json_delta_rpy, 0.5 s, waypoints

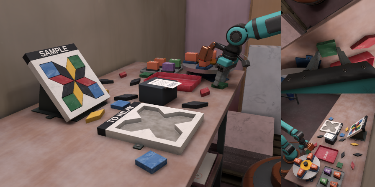R 451 62 26, 29 1 -96, -3 100 0, 54. Camera -80 1077 367, 68 -65 -34, -70 -71 -3

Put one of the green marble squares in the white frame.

{"arm": {"position": {"x": -114.2, "y": 137.6, "z": 43.7}, "rotation": {"roll": 0.0, "pitch": 0.2, "yaw": 31.4}, "grip": 0.40}}
